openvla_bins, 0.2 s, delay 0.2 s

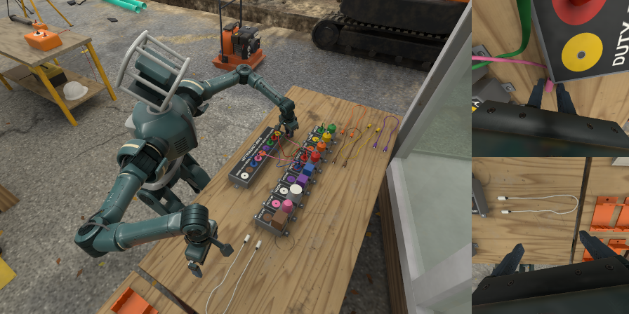R -87 290 760, 4 67 74, -31 71 -63, 110. L 298 -130 1409, 23 55 80, -51 -63 58, 25. Base. Camera 988, -4 -67 -74

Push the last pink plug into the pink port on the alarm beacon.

128 128 128 128 128 128 255 128 128 128 128 128 128 58 128 128 128
